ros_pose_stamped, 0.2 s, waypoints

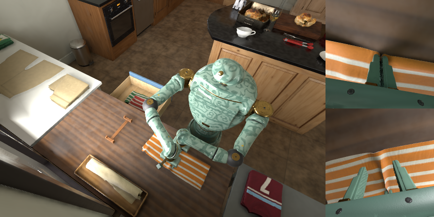R 556 -70 891, 1 0 -100, -1 -100 0, 48. L 418 -67 814, 0 0 -100, 1 100 0, 3. Base. Camera 862 57 1920, -50 -30 -81, -54 84 2
right_pose: {position: {x: 0.5556, y: -0.0701, z: 0.8906}, orientation: {x: -1.000, y: 0.004, z: -0.005, w: 0.000}}
right_gripper: {position: 0.0485}
left_pose: {position: {x: 0.4179, y: -0.0667, z: 0.8138}, orientation: {x: 0.005, y: 1.000, z: 0.001, w: 0.002}}
left_gripper: {position: 0.0030}
base: {forward: 0.0000, left: 0.0000, turn_left: 0.000}

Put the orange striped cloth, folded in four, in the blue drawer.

right_pose: {position: {x: 0.5559, y: -0.0702, z: 0.8903}, orientation: {x: -1.000, y: 0.004, z: -0.005, w: 0.000}}
left_pose: {position: {x: 0.4174, y: -0.0665, z: 0.8114}, orientation: {x: 0.005, y: 1.000, z: 0.001, w: 0.001}}
left_gripper: {position: 0.0056}
base: {forward: 0.0000, left: -0.0001, turn_left: 0.000}
